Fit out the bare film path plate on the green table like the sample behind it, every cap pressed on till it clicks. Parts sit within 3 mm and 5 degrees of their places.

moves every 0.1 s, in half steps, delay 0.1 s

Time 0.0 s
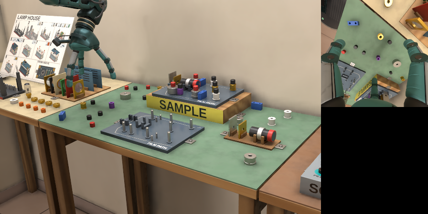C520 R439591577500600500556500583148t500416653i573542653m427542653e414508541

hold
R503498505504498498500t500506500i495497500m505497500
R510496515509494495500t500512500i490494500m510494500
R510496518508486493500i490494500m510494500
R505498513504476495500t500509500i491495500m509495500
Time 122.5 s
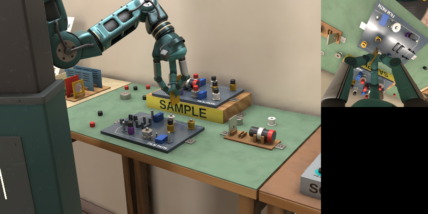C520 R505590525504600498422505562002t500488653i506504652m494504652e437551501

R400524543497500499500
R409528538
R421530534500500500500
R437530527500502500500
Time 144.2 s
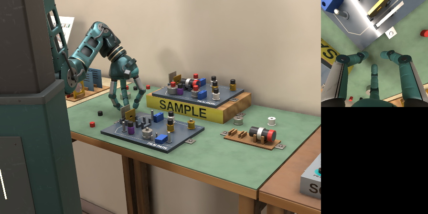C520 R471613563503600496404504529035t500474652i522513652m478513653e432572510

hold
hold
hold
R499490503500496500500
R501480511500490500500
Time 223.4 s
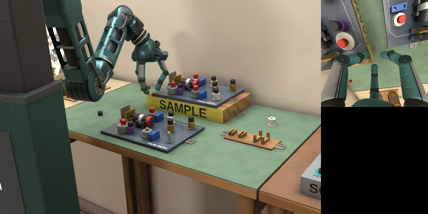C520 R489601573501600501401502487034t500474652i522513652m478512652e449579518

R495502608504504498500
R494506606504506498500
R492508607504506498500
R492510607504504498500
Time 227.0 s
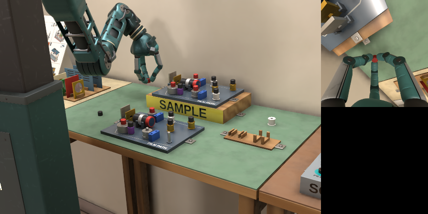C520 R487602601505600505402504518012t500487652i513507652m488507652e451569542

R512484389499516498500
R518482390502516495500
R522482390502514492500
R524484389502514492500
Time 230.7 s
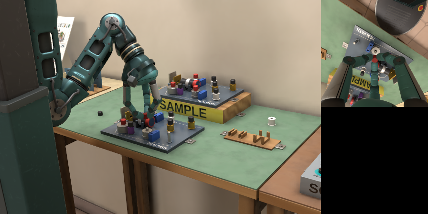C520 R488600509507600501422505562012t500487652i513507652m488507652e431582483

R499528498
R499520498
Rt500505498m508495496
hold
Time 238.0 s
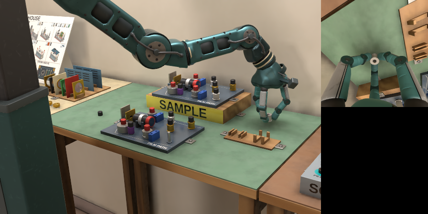C520 R574613524500600500400500506017t500483652i515509652m487508652e494556506

R399470464498532501500
R393476462499532503500m510494495
R393478462499532503500
R391482463499532503500
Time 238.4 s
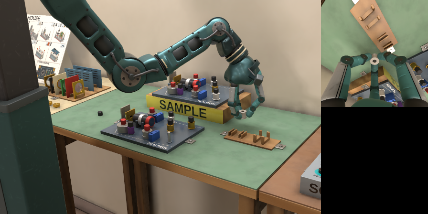C520 R553607517501600501404501528017t500483652i515509652m487508652e478569502

R391484463499530503500
R391486463499530503500
R393488462499532503500
R394490464498532501500
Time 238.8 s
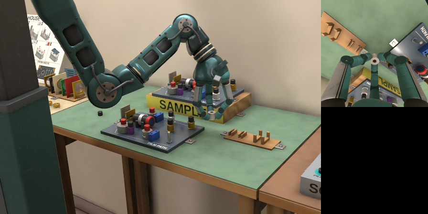C520 R531603509501600501413501549017t500483652i515509652m487508652e462577498

R397494465498530501500
R407498466501530502500
R420504470501528502500
R441510480499524503500
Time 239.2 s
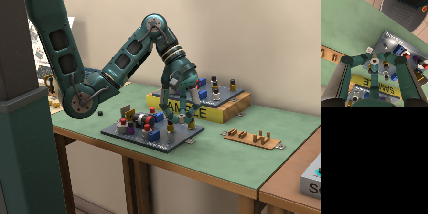C520 R510602502501600501426500567017t500483652i515509652m487508652e447581493

R461514487499518503500
R481514494499512503500
R492514498
hold
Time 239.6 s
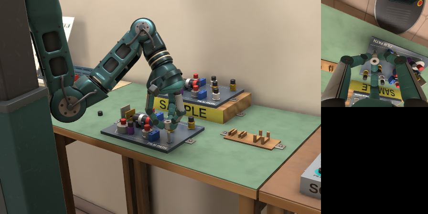C520 R503605499500600500434500575017t500483652i515509652m487508652e440582490

hold
hold
R501502502
R502506504
R502510504
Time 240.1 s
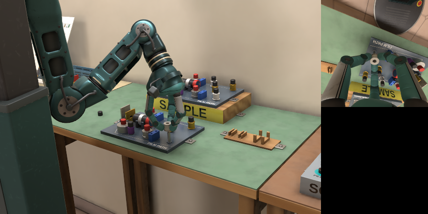C520 R503606499500600500434500575017t500483652i515509652m487508652e440582489

R501512502
R500512500i490493494m509494495
R500512500
R500512500
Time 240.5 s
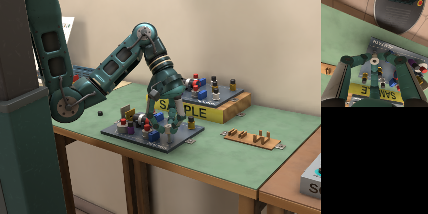C520 R503608500500600500434500575017t500483652i515509652m487508652e439582489

R500512500
R500512500
R500510500
R498510501
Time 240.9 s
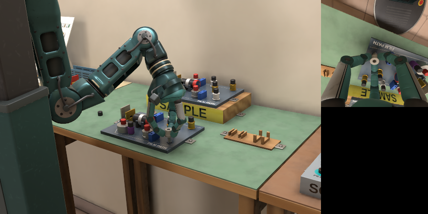C520 R503611500500600500434500575017t500483652i515509652m487508652e438582489

R498512501
R500512500
R500512500
R500512500
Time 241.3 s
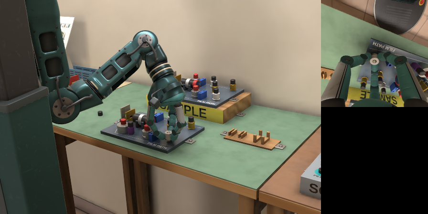C520 R503613500500600500434500575017t500483652i515509652m487508652e437582488

R500508500
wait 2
R500500500t500505498i494495497m506496497
Rt500501499i498499499m501499499
R500498500t500499500i501500500m499500500
R500494500t500499500i501501500m499501500
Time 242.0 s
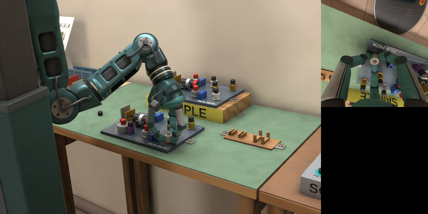C520 R503614500500600500434500575018t500482652i515509652m486508652e436582488

R499482503500496500500t500498500i502501500m499501500
R497470511500492500500t500498500i502501500m498501500
R487458534500482500500t500493500i505503500m493504500
R473450560500472500500t500494500
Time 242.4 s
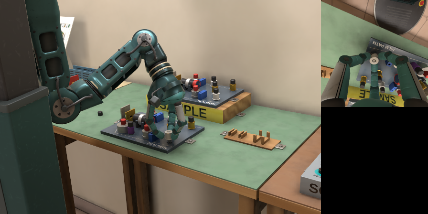C520 R503611501500600500432500573023t500479652i517510652m484509652e437582488

R459456584500466500500t500497499
R449464596500464500500t500501498
R453472598503464496500t500502500
R458478598503462494500
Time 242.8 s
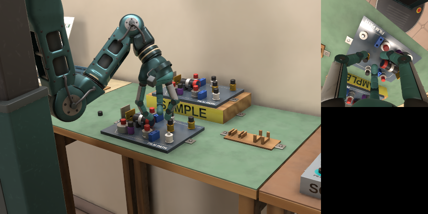C520 R495602516501600500417501556036t500472652i522512652m478513652e439582491

R456486599503462494500
R447490599503462494500
R437494598504462495500i501500500
R430498593504464498500
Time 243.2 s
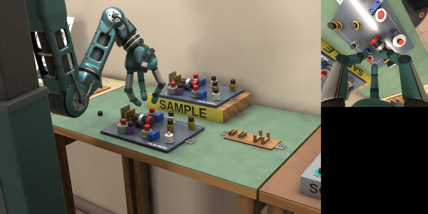C520 R486598536506600502405505532035t500474653i522513652m478513652e440582495

R423504585503466501500
R417510577501468502500
R409518567500468504500
R407526555498470505500
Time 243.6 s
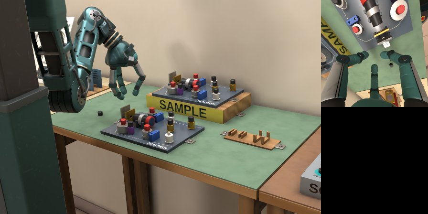C520 R470599554506600504400506507035t500474653i522513652m478513652e438581501

R414534538495474507500
R427538524493480508500
R447540515495482507500
R465540512497484504500
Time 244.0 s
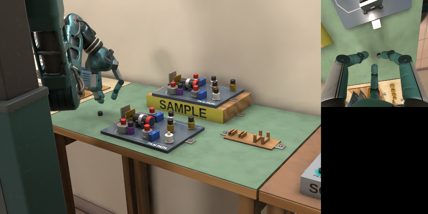C520 R452605563502600501401502488035t500474653i522513652m478513652e435581503

R483532507501490502500
R495520503
R500510500500498500500
hold
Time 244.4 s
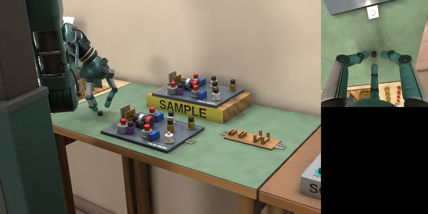C520 R447612564500600500402500481035t500474653i522513652m478513652e434581501

hold
hold
R502506499t500505500i496498500m504498500
R502512499
R502518499t500505500m504498500
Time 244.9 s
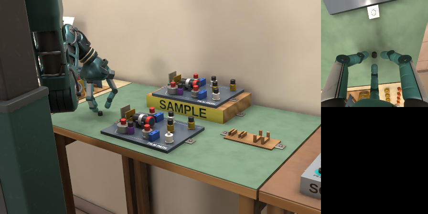C520 R447613564500600500402500480034t500475653i522513652m478513652e434581500

R501518502t500505500i496498500m504497500
R500516500t500505500i496498500m504497500
R500510500t500505500i496498500m504497500
R500506500t500505500i496498500m505497500
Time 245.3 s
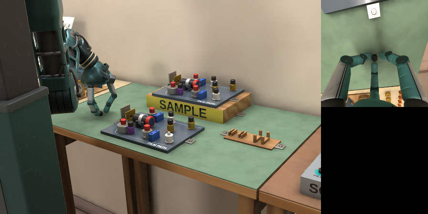C520 R447617564500600500402500480022t500482653i517510652m483510653e434582499

Rt500505500i496498500m505497500
Rt500505500i496498500m505497500
Rt500501500i499500500m501499500
R500498500t500504498i495497498m505497497
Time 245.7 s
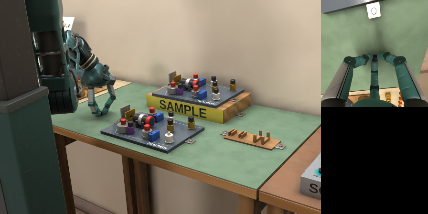C520 R447617564500600500402500480013t500487653i514508653m487507653e434582499

R502486499500502500500t500507496i491495495m510495494
R508472498500506500500t500508495i490494494m511494493
R526456493500514500500t500507496i491495495m510495495
R548448488500520500500m509495495
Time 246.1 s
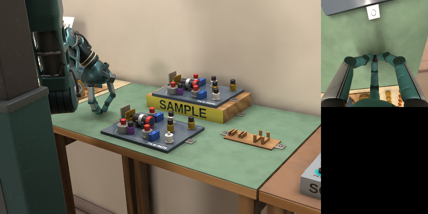C520 R448614564500600500402500482011t500488652i513508652m488507652e434581500

R572448482502524499500t500505497i493496496m507496496
R589456475504526498500t500504498i494497497m506496497
R596466466503528496500t500505498i493496497m507496496
R595474458503528496500t500506498i493496496m508495496
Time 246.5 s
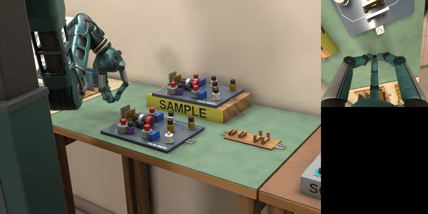C520 R462604560501600502400501498012t500487652i513508652m488507652e437581503

R590480449501528497500i492495496
R586484440501530497500t500506497
R578488430498530496500
R573492422497532499500
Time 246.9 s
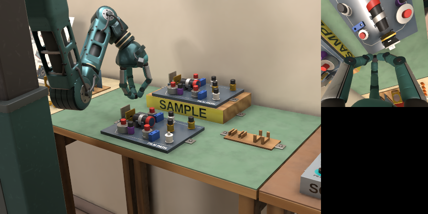C520 R481599550502600503402502519012t500487652i513508652m488507652e441581503

R563498414497532499500
R555500409498532501500
R543504404498534501500
R534506400496534502500
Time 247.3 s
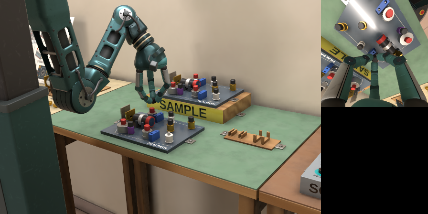C520 R493598535502600501408502539012t500488652i513508652m488507652e444581499

R525510400496534502500
R521512404499532503500
R515516414498528501500
R512516425497524499500
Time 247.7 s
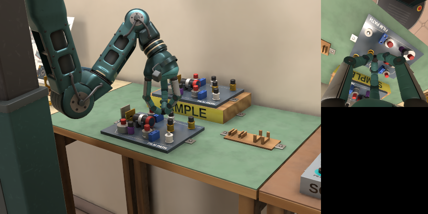C520 R501600512500600501422500562012t500488652i513508652m488507652e443582493

R507518446497520499500
R504516466500516500500t500505498i493496496m508496496
R501516486500510500500t500504498m507496496
R500514496i495497497m506497497
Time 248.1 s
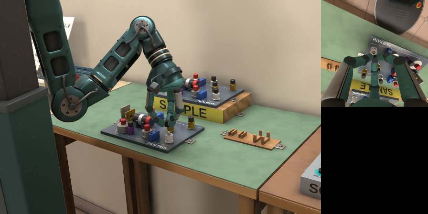C520 R503604500500600500432500573012t500488652i513508652m488507652e441582490

R500508500497502499500
hold
hold
R501502502
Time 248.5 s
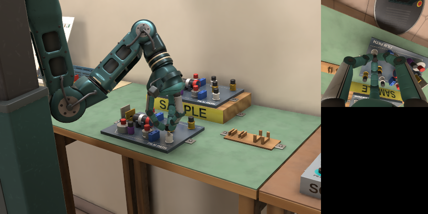C520 R503606499500600499434501575012t500487652i513508652m488507652e440582489

R504504503
R504504503
R503504501
R500510500
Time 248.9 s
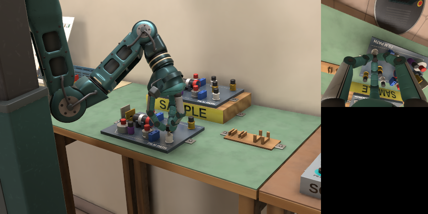C520 R503606499500600499434501575012t500487652i513508652m488507652e440582490

R499516498
R500512500
R500506500
hold
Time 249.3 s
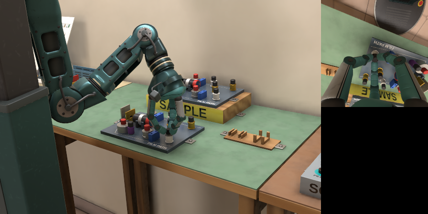C520 R504609499500600499434501575012t500487652i513508652m488507652e439582489

hold
R500502500t500505498i492496497m508496496
R500506500t500511495i485492492m515492491
R500512500t500517491i478487486m523487485
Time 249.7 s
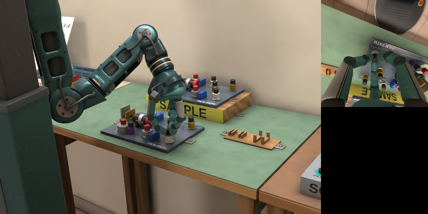C520 R504609499500600500434501575012t500487652i513508652m488507652e439582489

R500518500t500520488i475485482m526486481
R500524500t500521487i472484479m528484479
R498530501t500523486i470483477m530483476
R498530501t500523485
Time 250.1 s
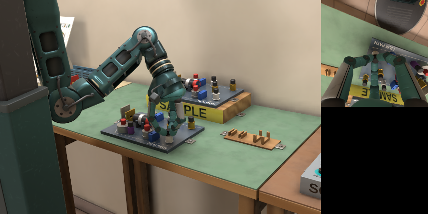C520 R504610499501600500434501575009t500489651i513507651m489506651e438582489

R500526500
R500512500i471483478
R500496500
R500494500
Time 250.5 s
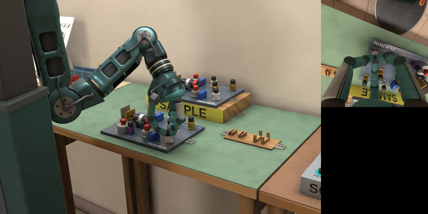C520 R504610499501600500434501575009t500489651i512507651m489506651e438582489

hold
hold
hold
R500496500t500512494i484491491m517490490
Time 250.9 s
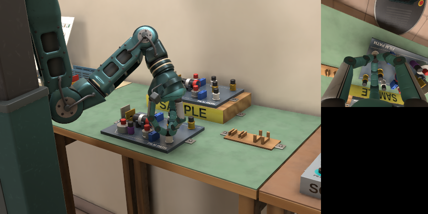C520 R504609499500600500434501575009t500489651i512507651m489507651e438582489

R500494500t500501500i499500500m501500500
Rt500499500i501500500m499500500
R500492500t500499499i501501499m499501499
R501484502t500499499i501501499m499501499
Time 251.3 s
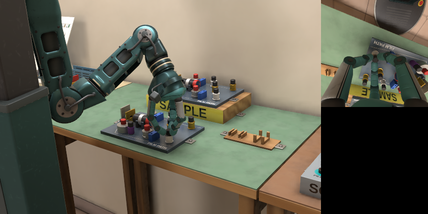C520 R504609499500600499434501575014t500487652i515508652m487508652e439582489

R505472502t500498499i502501499m499501499
R522456504t500490500i508504500m493504500
R542446507t500484501i512507501m488507501
R560448511t500486501i510506501
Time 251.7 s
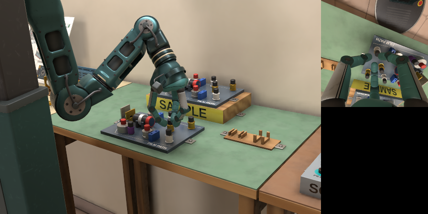C520 R507602500501600500434501575023t500482651i518511651m484509651e443582491

R567458509499498498500t500491501m492505501
R557474508
R541492508501500502500
R521508505501502502500
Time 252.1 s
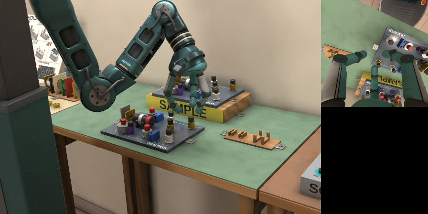C520 R519594502501600499433501574044t500470652i526515652m474515652e458579496

R508516502
R501514502
hold
hold
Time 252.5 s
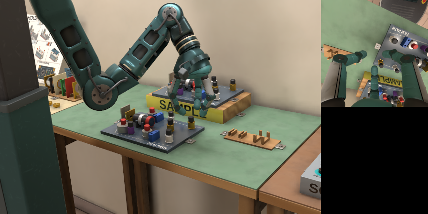C520 R521597503500600500434500575045t500470652i527515652m474515652e460578497

hold
hold
hold
hold
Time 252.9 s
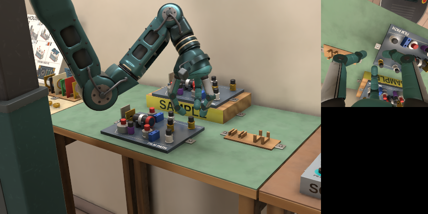C520 R521597503500600500434500575045t500470652i527515652m474515652e459578497

hold
hold
hold
hold
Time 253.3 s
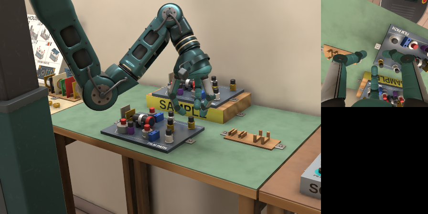C520 R521597503500600500434500575045t500470652i527515652m474515652e459578497

done
